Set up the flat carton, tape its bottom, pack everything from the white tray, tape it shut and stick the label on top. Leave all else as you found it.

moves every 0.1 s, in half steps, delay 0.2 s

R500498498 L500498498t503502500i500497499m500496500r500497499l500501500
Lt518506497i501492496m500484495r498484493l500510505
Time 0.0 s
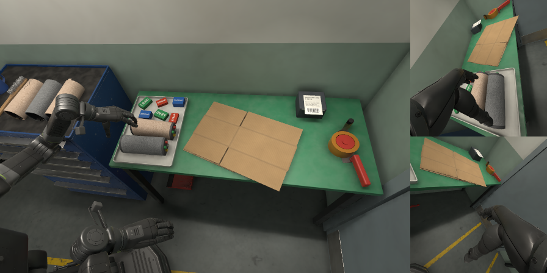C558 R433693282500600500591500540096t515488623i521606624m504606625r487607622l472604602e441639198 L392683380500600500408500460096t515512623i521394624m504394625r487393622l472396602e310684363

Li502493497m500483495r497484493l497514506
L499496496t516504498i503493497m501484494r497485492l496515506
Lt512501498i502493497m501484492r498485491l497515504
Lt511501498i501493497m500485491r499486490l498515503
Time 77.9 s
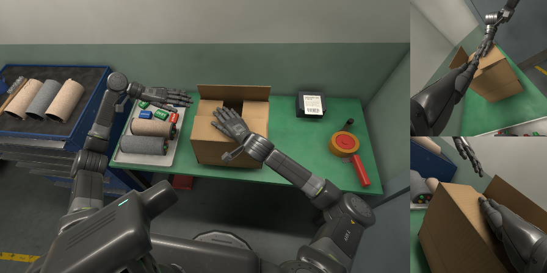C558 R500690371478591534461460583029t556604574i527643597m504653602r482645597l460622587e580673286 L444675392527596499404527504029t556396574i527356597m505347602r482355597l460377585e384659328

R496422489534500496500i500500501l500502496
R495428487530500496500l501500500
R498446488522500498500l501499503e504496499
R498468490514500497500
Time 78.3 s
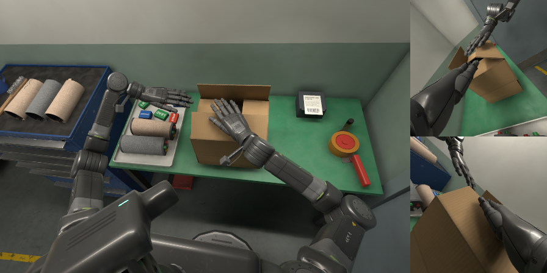C558 R499676370481583552460445573030t556604574i526644597m504653602r482645597l459624582e580674285 L444675392527596499404527504029t556396574i527356597m505347602r482355597l460377585e384660328

R499484494
hold
hold
R502498498
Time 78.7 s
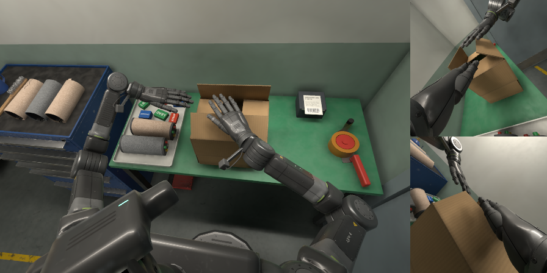C558 R499671369482579559459440568029t556604574i527644597m504653602r482645597l460623585e581673285 L444675392527596499404527504029t556396574i527356597m505347602r482355597l460377585e384660328

hold
hold
R501498496 L502498498
R501496494
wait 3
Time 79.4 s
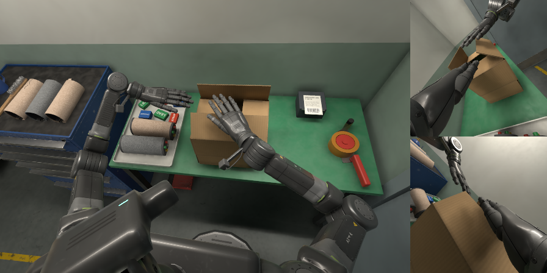C558 R499670369482579558459440569029t556604574i527644597m504653602r482645597l460623586e581673285 L444675392527596499404527504029t556396574i527356597m505347602r482355597l460377585e385660328

R502486498
R502470498
R502444498
R500430498
R500434498
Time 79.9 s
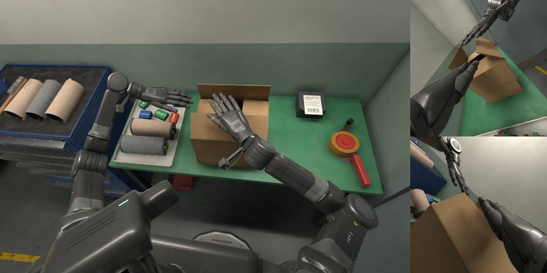C558 R499668369482579559459440569029t556604574i527644597m504653602r482645597l460623586e581672286 L444675392527596499404527504029t556396574i527356597m505347602r482355597l460377585e385660328

R500452498
R502476498
hold
hold
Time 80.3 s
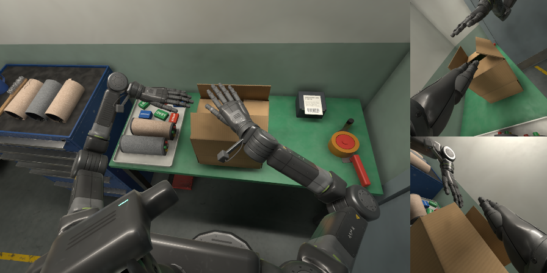C558 R499656369482579558459440569029t556604574i527644597m504653602r482645597l460623586e581666291 L444675392527596499404527504029t556396574i527356597m505347602r482355597l460377585e385660328

Ri500501498
Rt510492504i499497503m500498502r500499501
Rt522467521i497485514m500487511r501494506l501499501
Rt514437538i496473521m500471519r503485514l503495506
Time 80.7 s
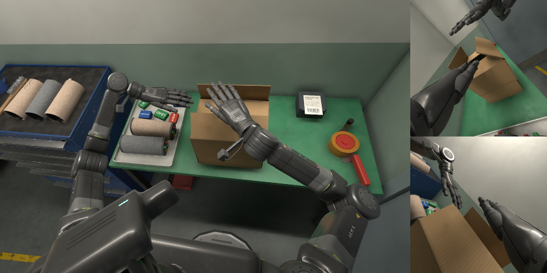C558 R499655369482579558459440569029t556604574i526643598m504653602r482645597l460623586e581666292 L444675392527596499404527504029t556396574i527356597m505347602r482355597l460377585e385660328

Rt481414546i496472519m500466519r504473519l508488512
Rt442413531i497479511m500469512r504468518l509486513
Rt449442513l507490509
Rt465469500m500489502l503496504
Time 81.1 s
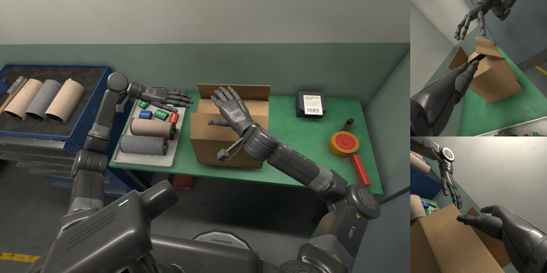C558 R499655369482579558459440569070t564533618i522613621m504622622r486624614l466615594e581666292 L444675392527596499404527504029t556396574i527356597m505347602r482355597l460377585e385660328

Rt486489497l502495503
hold
R501496496t497504501i500493502m500496500r500497500l502496503
R511490496t499510501i500487501m500491499r500491500l501494504
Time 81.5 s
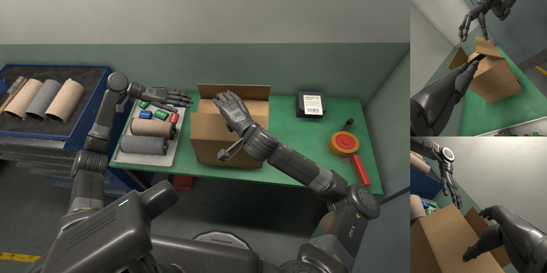C558 R499655369482579558459440569096t517488623i521606624m504607626r487607622l471605601e581666292 L444675392527596499404527504029t556396574i527356597m505347602r482355597l460377585e385660328

R523480494t499515501i500485501m500488500r500488500l501492505
R545464489i500489500m500488500r500488500
R562450486t500507500i500489500m499488500r500488500l500492503
R573442486i500488500m499488500r500488500l500490503e556448463
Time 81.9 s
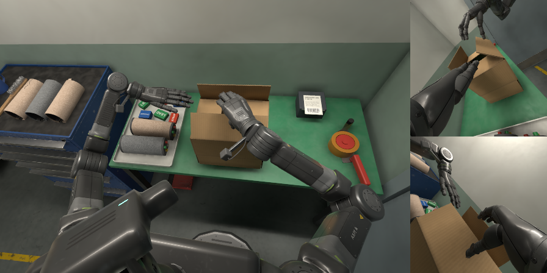C558 R502653369482579558459440569080t515499624i521592625m505597625r487597622l472598606e583664291 L444675392527596499404527504029t556396574i527356597m505347602r482355597l460377585e385660328

R571444487i500489500m500488500r500488500l500487502e552448462
R557456487t500502498i500496500m500488500r500488500l500490500
R537470491t500508500i500496500m500495500r500495500
R517484495t500512500m500495500r500496500l499500499
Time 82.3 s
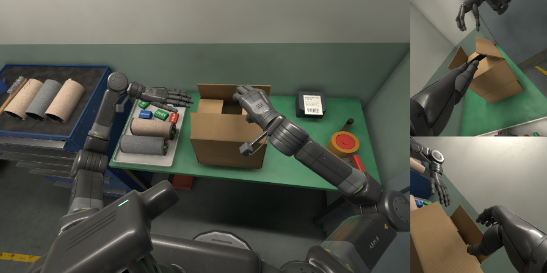C558 R515643366482579559459440568061t515504625i521578626m504582625r487582622l473582611e593655284 L444675392527596499404527504029t556396574i527356597m505347602r482355597l460377585e384659328

Rt500501500i500499500m500499500l500499500
Rt500508499i500493499m500495499l500499500
Rt500502500i501499500m500499500
Rt500505500
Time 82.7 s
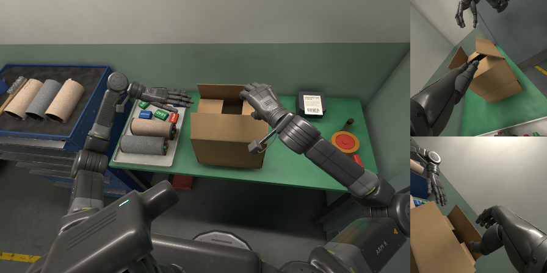C558 R519640365482579558459440569049t515512625i520576626m504576625r487577622l473579609e596652281 L444675392527596499404527504029t556396574i527356597m505347602r482355597l460377585e385659328

Rt500508499i500498500m500499500
Rt500502500i500501500m500501500
hold
hold
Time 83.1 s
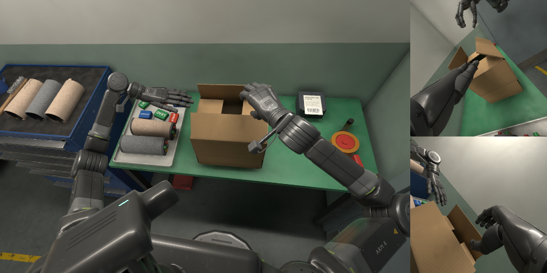C558 R519640365482579558459440569039t515520624i521573625m504574625r487576622l473578609e596652281 L444675392527596499404527504029t556396574i527356597m505347602r482355597l460377585e385659328

Rt500499500 B502503501
B506512505
B513524510
R489500504 B519536515
B524545518
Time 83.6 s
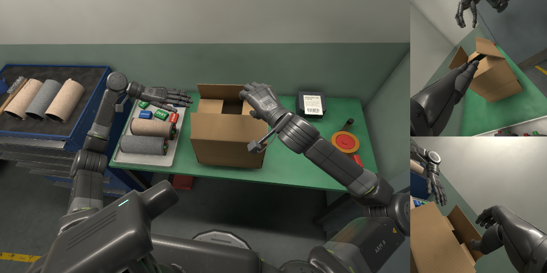C558 R518640366481579559459439568042t515518624i521575625m504575625r487576622l473578609e594652283 L442674392527596499404527504029t556396574i527356597m505347602r482355597l460377585e382659329

B527551521
B529554522
B528554522
B526550521
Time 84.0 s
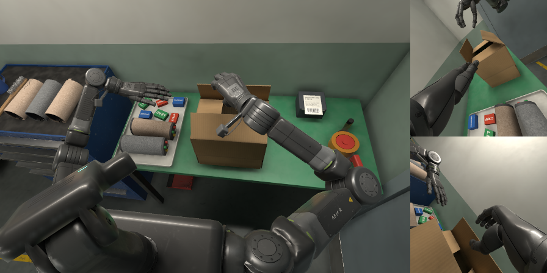C558 R493641382478579557455440566042t515518624i521575625m504575625r487576622l473578609e575652303 L417675404527596500404527499029t556396574i527356597m505347602r482355597l460377585e362659337

B523543518
B518533514
B512522509
B505510504
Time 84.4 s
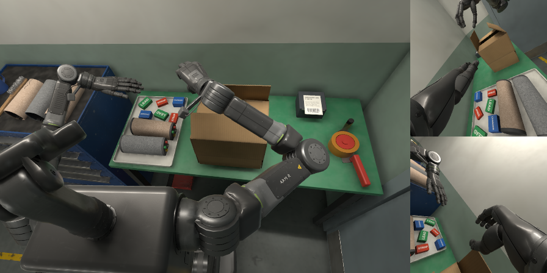C558 R465641398475579556451440563042t515518624i521575625m504575625r487576622l473578609e553652323 L388675415528596502404528493029t556396574i527356597m505347602r482355597l460377585e337660344

hold
hold
hold
hold
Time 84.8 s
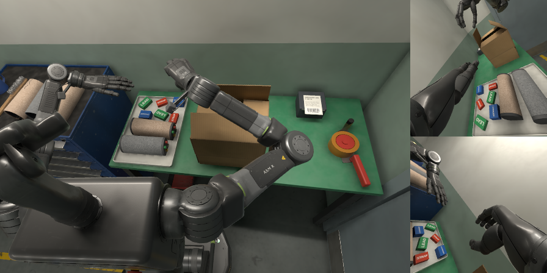C558 R458640401474579555450440562042t515518624i521575625m504575625r487576622l473578609e546652328 L380675417527596502404528491029t556396574i527356597m505347602r482355597l460377585e330660346

R493498503500500500500
hold
hold
hold
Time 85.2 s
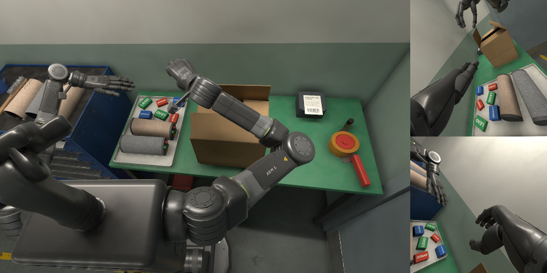C558 R458641401474579555450440562042t515518624i521575625m504575625r487576622l473578609e546652329 L381675417527596502404527491029t556396574i527356597m505347602r482355597l460377585e331659346

hold
hold
R515494505503504504500
R537490513504512509500
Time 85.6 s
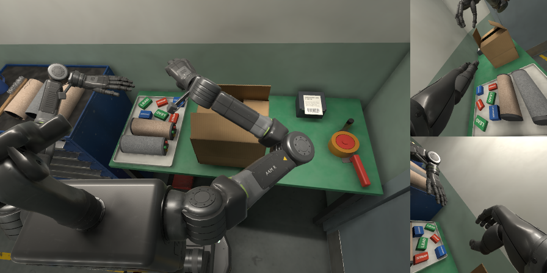C558 R458640401474579556450440562042t515518624i521575625m504575625r487576622l473578609e546652329 L381675417527596502404527491029t556396574i527356597m505347602r482355597l460377585e330659346

R572484525507522517500
R600480536513530524500
R622480542513536528500
R630484540512538528500
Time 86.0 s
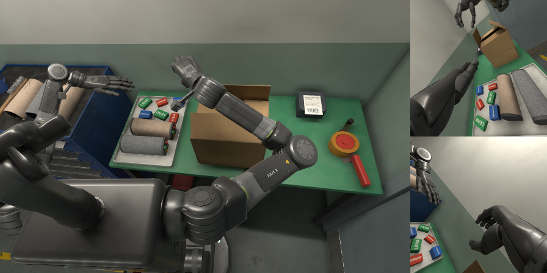C558 R465639404474576559458435564042t515518624i521575625m504575625r487576622l473578609e548653325 L380675417527596502404527491029t556396574i527356597m505347602r482355597l460377585e330659346

R632488540509540527500
R631494538507542527500
R629502535505546526500
R630510532503548524500e498524480
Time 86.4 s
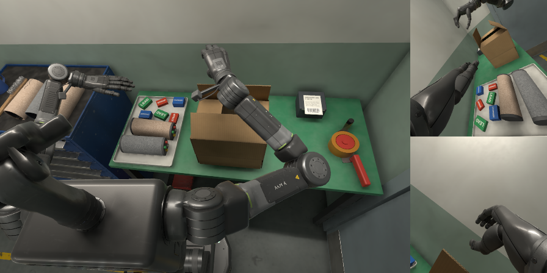C558 R490635413477566572488425565042t515518624i521575625m504575625r487576622l473578609e554657313 L381675417527596502404527491029t556396574i527356597m505347602r482355597l460377585e330659346

R632518528498550521500
R630522522496550519500
R625530515492552520500
R623536507490552520500
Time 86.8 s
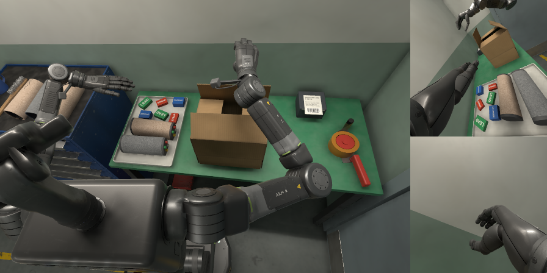C558 R517637420490562578521425562042t515518624i521575625m504575625r487576622l473578609e554661308 L381675417527596502404527491029t556396574i527356597m505347602r482355597l460377585e330660347

R622542497487552519500e491512504
R618544488485552517500e494506503
R616550478481552520500e496504501
R612556468479548520500e500502498
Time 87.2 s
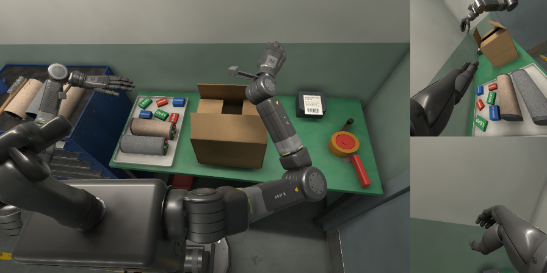C558 R542644422507566575551433554042t515518624i521575625m504575625r487576622l473578609e553665307 L381675417527596502404527491029t556396574i527356597m505347602r482355597l460377585e330660347

R610560459479546520500e504498491
R608562449477542521500
R605564441475538521500
R598566437475534521500
